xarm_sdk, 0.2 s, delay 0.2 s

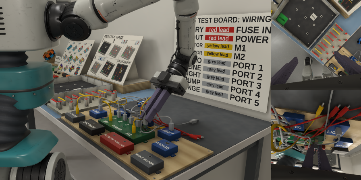R 59 -448 75, -46 53 -71, -76 -65 0, 13. L 439 -43 330, 0 0 -100, 0 -100 0, 128. Base. Camera -709 -447 364, 97 4 -25, 4 -100 0
right.set_servo_cartesian([59.2, -448.5, 74.7, -179.9, 44.8, -49.2])
right.set_gripper_position(85)
left.set_servo_cartesian([438.8, -42.8, 330.2, 180.0, 0.0, 0.1])
left.set_gripper_position(850)
base.move(0.0, 0.0, 0.0)

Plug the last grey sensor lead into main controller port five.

right.set_servo_cartesian([60.1, -448.6, 61.4, -179.9, 44.6, -49.2])
right.set_gripper_position(3)
